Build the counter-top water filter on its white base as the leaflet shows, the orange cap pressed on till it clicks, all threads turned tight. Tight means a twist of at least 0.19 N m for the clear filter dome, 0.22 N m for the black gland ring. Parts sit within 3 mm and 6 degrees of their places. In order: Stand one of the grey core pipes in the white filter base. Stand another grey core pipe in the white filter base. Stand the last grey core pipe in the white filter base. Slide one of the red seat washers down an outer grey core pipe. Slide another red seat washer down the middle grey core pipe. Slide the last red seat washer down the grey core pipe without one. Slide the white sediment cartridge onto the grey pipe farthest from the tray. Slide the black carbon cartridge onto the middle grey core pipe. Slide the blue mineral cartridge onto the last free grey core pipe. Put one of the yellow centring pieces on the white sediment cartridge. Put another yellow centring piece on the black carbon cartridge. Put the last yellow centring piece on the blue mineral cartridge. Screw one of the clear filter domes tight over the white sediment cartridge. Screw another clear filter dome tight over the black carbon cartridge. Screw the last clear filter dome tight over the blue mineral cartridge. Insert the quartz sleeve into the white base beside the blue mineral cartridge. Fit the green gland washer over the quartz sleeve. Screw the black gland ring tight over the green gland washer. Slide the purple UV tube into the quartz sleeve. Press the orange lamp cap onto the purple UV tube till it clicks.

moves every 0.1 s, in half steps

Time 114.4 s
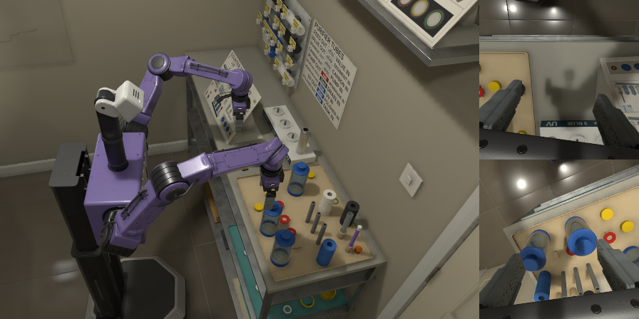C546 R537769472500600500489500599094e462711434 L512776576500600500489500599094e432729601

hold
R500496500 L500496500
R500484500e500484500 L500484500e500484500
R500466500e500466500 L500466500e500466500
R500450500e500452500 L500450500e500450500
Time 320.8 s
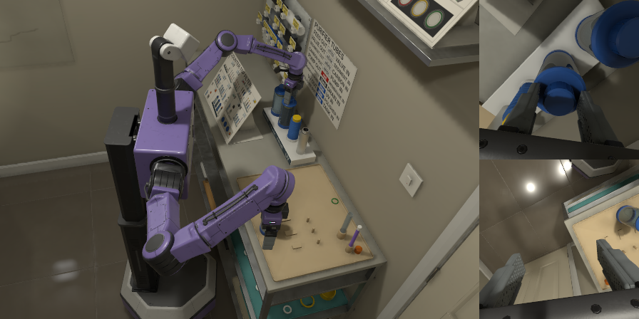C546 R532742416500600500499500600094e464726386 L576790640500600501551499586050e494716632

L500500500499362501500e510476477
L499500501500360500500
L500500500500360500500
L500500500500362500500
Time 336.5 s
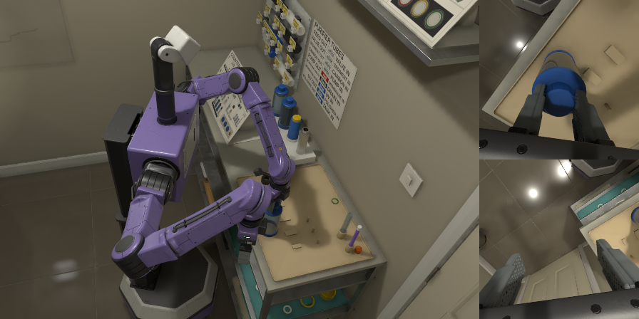C546 R517742404500600500513500599094e446726384 L549800485500600500569500572037e513702547

L502476504500496500500
L504454512500490500500
L512440540500474500500
L516442572500454500500e482452551
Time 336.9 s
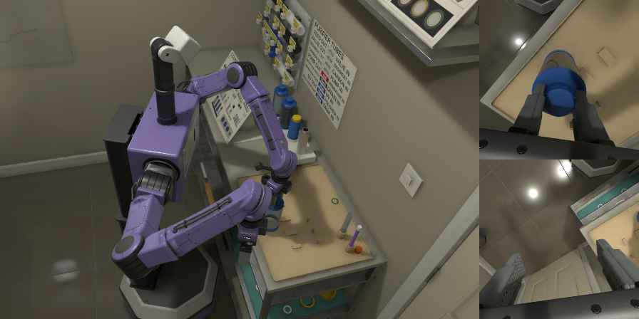C546 R518742404500600500513500599094e446726384 L550793489500600500561500579037e511698549

L525444605500434500500e475446565
L533444625500420500500e467444569
L537444637502412501500e461448568
L537444640502408501500
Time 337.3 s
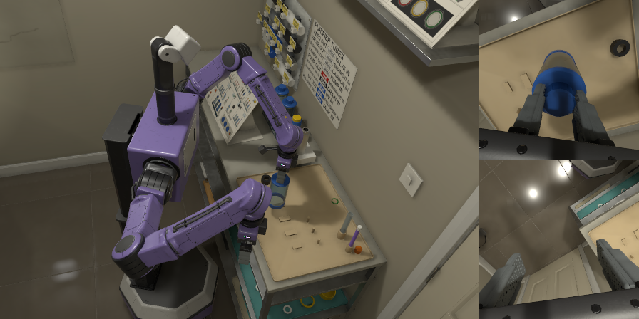C546 R518742404500600500513500599094e446726384 L556783511500600500516500599037e505688562

L536444639502406501500
L536444639500406500500
L536442641500406500500
L536442641502408501500
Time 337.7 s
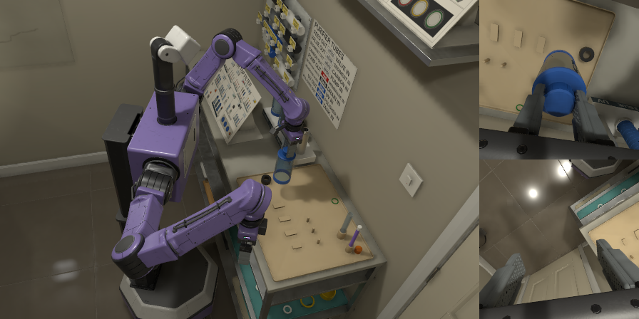C546 R517742404500600500513500599094e446726384 L563773537500600499458501591037e497681571

L538444643502408501500
L537444640502406501500e478488529
L537444640503406499500
L536444641503406499500
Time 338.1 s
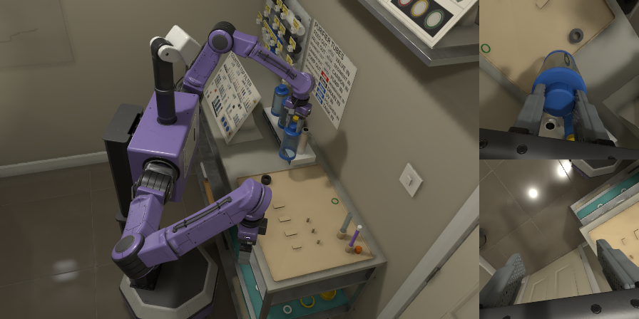C546 R518742404500600500513500599094e446726384 L569763562500600499415500552037e492678577

L538444643503408499500
L538442643500408500500
L539444641500408500500
L537450640501408498500
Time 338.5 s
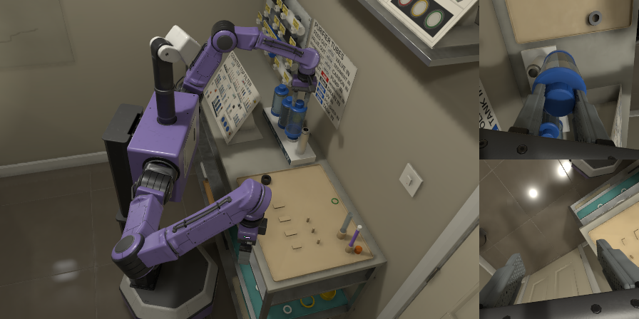C546 R517742404500600500513500599094e446726384 L576753587500600499400500497037e494679580

L535464633503412499500
L531478624503418499500e540526530
L529496610502428501500
L524512592501440498500
